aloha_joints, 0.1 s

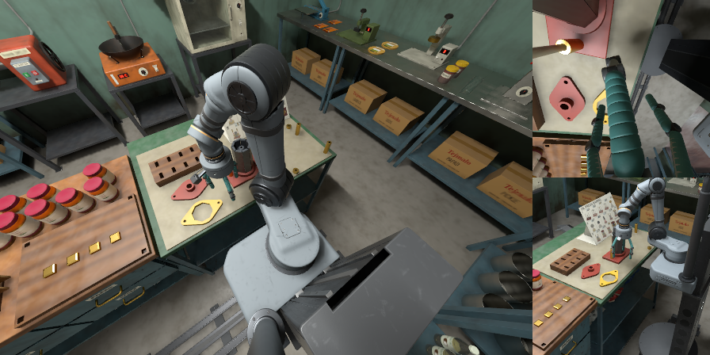R joints 12 -41 0 144 -13 41 55, 393 55 125, 1 -2 -100, -58 -82 1, 106. Torso joints 725. Base. Camera -1 129 747, 46 -31 -83, -56 -83 0
[0.217, -0.708, 0.002, 2.522, -0.221, 0.714, 0.953, 0.83, 0.725, 0.000, 0.000, 0.000]

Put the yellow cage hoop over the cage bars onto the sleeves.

[0.230, -0.903, 0.177, 2.427, -0.177, 0.616, 1.114, 0.95, 0.725, 0.000, 0.000, 0.000]
